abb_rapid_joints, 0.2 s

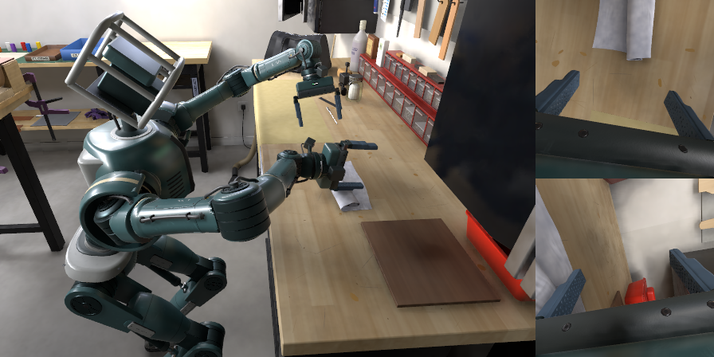R joints 115 29 -113 107 -160 61 15, 622 -66 85, 98 15 -15, 15 -1 99, 109. L joints 108 38 -76 72 -70 94 -52, 548 174 116, 16 -42 -89, -98 1 -18, 110. Torso joints 224. Base. Camera 318 -839 564, 5 84 -55, 100 -7 0
T_ROB_R: MoveAbsJ [115.3,29.5,-113.3,107.3,-160.2,60.9,14.7], vmax, fine, tool0;
T_ROB_R: g_MoveTo 109.1;
T_ROB_L: MoveAbsJ [107.7,38.2,-76.2,72.0,-69.7,94.4,-51.6], vmax, fine, tool0;
T_ROB_L: g_MoveTo 110.0;
Set_torso [223.7];
Set_base [0.0,0.0,0.0];

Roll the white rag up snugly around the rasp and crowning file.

T_ROB_R: MoveAbsJ [113.8,28.6,-113.4,104.2,-160.9,58.9,14.5], vmax, fine, tool0;
T_ROB_R: g_MoveTo 109.5;
T_ROB_L: MoveAbsJ [107.6,38.0,-76.2,71.8,-69.7,94.4,-51.7], vmax, fine, tool0;
Set_base [-0.1,-0.1,0.0];
